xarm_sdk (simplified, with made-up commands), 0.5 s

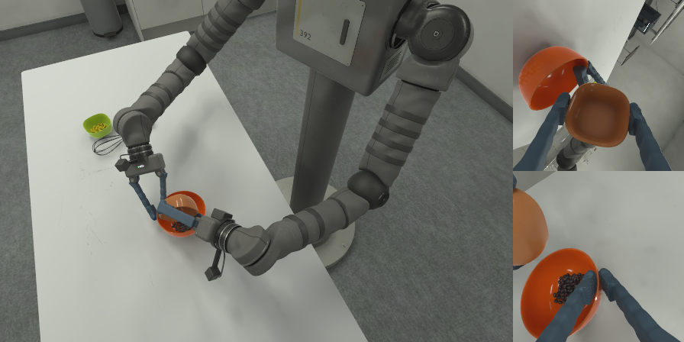R 622 -113 51, 36 65 -66, 75 -63 -21, 3. L 601 -26 143, 11 -93 -35, 54 -24 81, 85. Camera 773 393 883, -43 -40 -81, -67 74 0
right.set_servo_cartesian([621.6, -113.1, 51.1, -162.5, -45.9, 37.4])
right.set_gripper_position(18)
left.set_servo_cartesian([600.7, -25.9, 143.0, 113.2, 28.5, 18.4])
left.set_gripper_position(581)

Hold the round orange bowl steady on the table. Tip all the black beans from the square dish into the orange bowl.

right.set_servo_cartesian([621.6, -113.1, 51.2, -162.5, -46.0, 37.4])
right.set_gripper_position(0)
left.set_servo_cartesian([636.8, 28.9, 144.0, 116.3, -4.8, 12.1])
left.set_gripper_position(515)
